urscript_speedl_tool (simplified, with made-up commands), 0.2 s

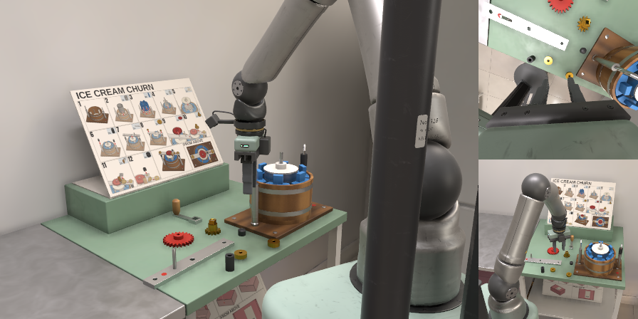R 22 345 1010, 0 100 1, 21 -1 98, 38. Base. Camera 512, 0 27 96, 100 1 0

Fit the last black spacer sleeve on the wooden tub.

speedl(in_tool([0.059, -0.191, 0.123, 0.00, 0.00, 0.00]), a=5)
rq_move(168)
set_base([0.000, 0.000, 0.00])
